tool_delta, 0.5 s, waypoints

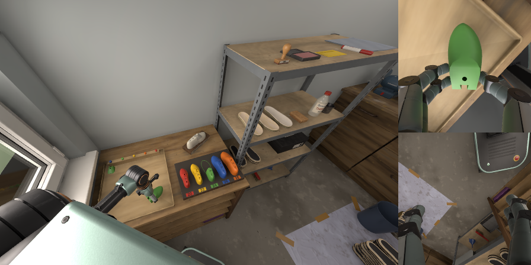R 309 743 -56, 10 99 -3, -87 10 48, 126, tips 0 -75 146, 12 74 147, -12 74 147. L -259 787 285, 0 100 0, 76 0 -65, 40, tips 0 29 145, 12 -31 147, -12 -26 147. Base. Camera 1680, 0 72 70, 100 0 0

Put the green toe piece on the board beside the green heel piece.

R499500500500500500500i500500500m500500500 L629531458500500415485t500479493i500517496m500516495 B500500500
